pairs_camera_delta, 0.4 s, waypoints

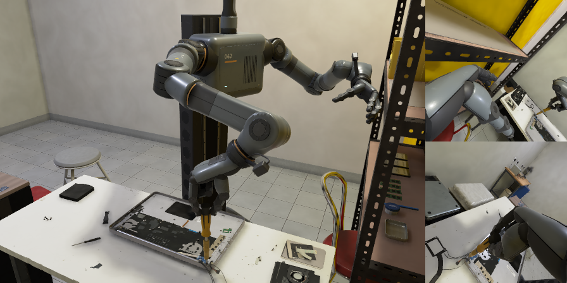R -15 149 719, -8 92 39, -99 -13 8, 7, tips 16 30 123, 25 61 126, 6 45 63, -14 43 56. L 447 -115 1041, -76 55 -34, -60 -42 68, 96, tips 17 13 122, 29 -106 124, 6 -107 125, -18 -107 121. Camera 582, 1 -92 -38

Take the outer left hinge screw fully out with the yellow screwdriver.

R: position x=+1 y=+2 z=+0 grip=-7 thumb thumb_x=+4 thumb_y=+17 thumb_z=-5 index index_x=-2 index_y=-19 index_z=-7 middle middle_x=+0 middle_y=+0 middle_z=+1 ring ring_x=+0 ring_y=+0 ring_z=+0
